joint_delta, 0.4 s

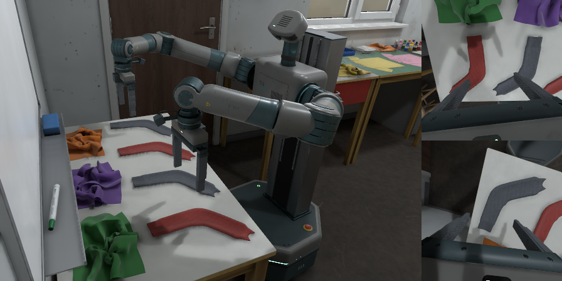R joints 108 48 -96 88 -78 97 -139, 648 -340 870, 0 0 -100, 0 100 0, 128. L joints 109 38 -95 82 104 -98 45, 674 266 899, 0 0 -100, 0 -100 0, 128. Torso joints 478. Base. Camera 1066 959 1469, -48 -72 -49, -84 53 5

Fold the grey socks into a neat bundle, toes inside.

R503504501508501501504500 L503504501509501499505500 B566512432
